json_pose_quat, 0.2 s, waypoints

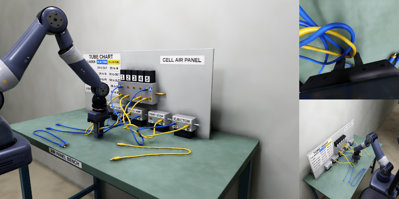R 475 -79 19, -2 10 -100, -98 -20 0, 26. Base. Camera -158 -898 390, 77 61 -20, 62 -78 -1
{"arm": {"position": [0.475, -0.079, 0.019], "rotation": [0.030, -0.774, 0.631, 0.039], "gripper": 0.026}, "base": [0.000, 0.000, 0.000]}

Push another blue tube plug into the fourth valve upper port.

{"arm": {"position": [0.449, -0.083, 0.019], "rotation": [0.031, -0.774, 0.631, 0.040]}, "base": [0.000, 0.000, 0.001]}
